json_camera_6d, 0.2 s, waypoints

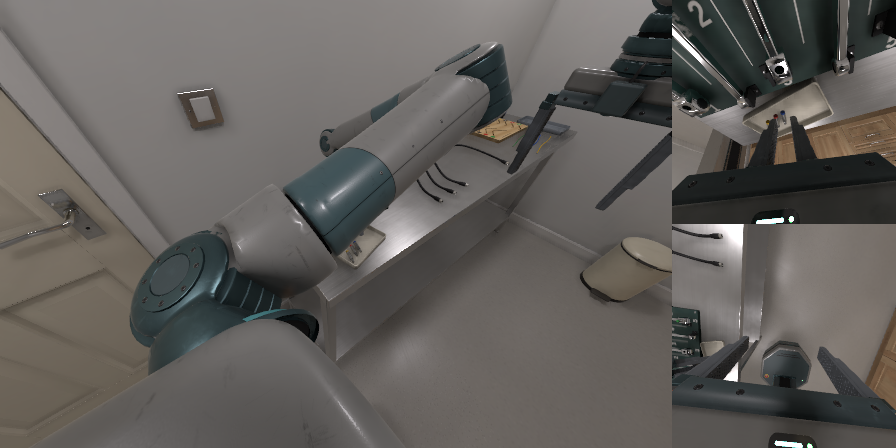R 396 -75 403, 0 73 68, 59 55 -59, 128. L 55 26 659, 22 96 19, 93 -26 27, 24. Camera 517, 0 -73 -69
{"right": {"position": [0.396, -0.075, 0.403], "rotation": [0.806, -0.406, 0.430, 0.592, 0.551, -0.589], "gripper": 0.128}, "left": {"position": [0.055, 0.026, 0.659], "rotation": [-0.311, -0.117, 0.943, 0.925, -0.265, 0.272], "gripper": 0.024}}

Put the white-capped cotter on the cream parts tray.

{"right": {"position": [0.396, -0.075, 0.403], "rotation": [0.806, -0.407, 0.429, 0.592, 0.552, -0.588], "gripper": 0.128}, "left": {"position": [0.047, -0.018, 0.661], "rotation": [-0.299, -0.270, 0.915, 0.940, -0.249, 0.234], "gripper": 0.024}}
